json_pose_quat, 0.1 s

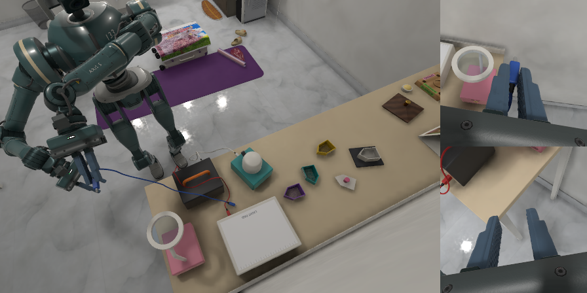R 504 -245 205, 53 47 -71, 66 -75 0, 30. L 655 -164 469, 83 -15 -54, -19 -98 -2, 11. Base. Camera 1016 8 962, -45 23 -86, 54 84 -6
{"right": {"position": [0.504, -0.245, 0.205], "rotation": [0.135, -0.864, -0.328, -0.357], "gripper": 0.030}, "left": {"position": [0.655, -0.164, 0.469], "rotation": [0.036, 0.874, -0.091, 0.477], "gripper": 0.011}, "base": [0.000, 0.000, 0.000]}

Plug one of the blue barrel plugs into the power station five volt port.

{"left": {"position": [0.655, -0.164, 0.470], "gripper": 0.000}, "base": [0.005, -0.031, 0.000]}
